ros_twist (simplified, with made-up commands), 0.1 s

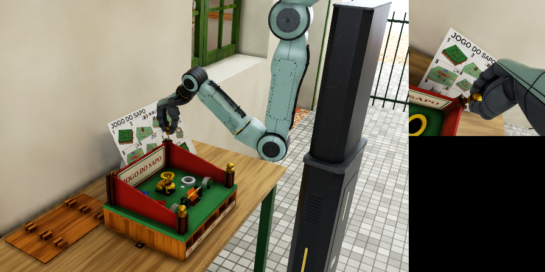R 491 57 252, 3 -8 -100, 98 -20 4, 13, tips 19 40 148, 31 71 150, 8 73 150, -14 52 68. Base. Camera -382 1115 857, 51 -75 -42, -82 -57 4

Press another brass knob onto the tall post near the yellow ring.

twist: {linear: {x: 0.000, y: 0.020, z: -0.048}, angular: {x: 0.00, y: 0.00, z: 0.00}}
gripper: {position: 0.000}
thumb: {thumb_x: 0.000, thumb_y: 0.000, thumb_z: 0.000}
index: {index_x: 0.000, index_y: 0.000, index_z: 0.000}
middle: {middle_x: 0.000, middle_y: 0.000, middle_z: 0.000}
ring: {ring_x: 0.000, ring_y: 0.000, ring_z: 0.000}
cmd_vel: {linear: {x: 0.000, y: 0.000}, angular: {z: 0.00}}
